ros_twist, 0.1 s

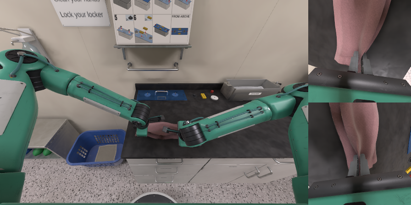R 458 -138 30, 55 0 -84, 84 -1 55, 5. L 467 56 28, 25 0 -97, -97 1 -25, 8. Base. Head 0 41. Camera 139 0 539, 75 0 -66, 0 -100 0

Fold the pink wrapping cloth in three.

right_twist: {linear: {x: 0.000, y: 0.000, z: 0.000}, angular: {x: 0.00, y: 0.00, z: 0.00}}
right_gripper: {position: 0.017}
left_twist: {linear: {x: 0.000, y: 0.000, z: 0.000}, angular: {x: 0.00, y: 0.00, z: 0.00}}
left_gripper: {position: 0.006}
cmd_vel: {linear: {x: 0.000, y: 0.000}, angular: {z: 0.00}}
head: {pan: 0.00, tilt: 0.00}
